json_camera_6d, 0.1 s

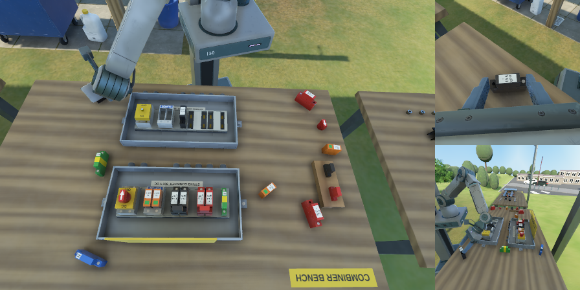R -386 -192 684, -58 -19 79, 69 -63 36, 60. Base. Camera 606, 5 -45 -89
{"arm": {"position": [-0.386, -0.192, 0.684], "rotation": [-0.429, -0.757, -0.493, 0.694, -0.625, 0.357], "gripper": 0.060}, "base": [0.000, 0.000, 0.000]}

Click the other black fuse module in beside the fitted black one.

{"arm": {"position": [-0.391, -0.192, 0.695], "rotation": [-0.429, -0.757, -0.492, 0.693, -0.626, 0.359], "gripper": 0.060}, "base": [0.000, 0.000, 0.000]}
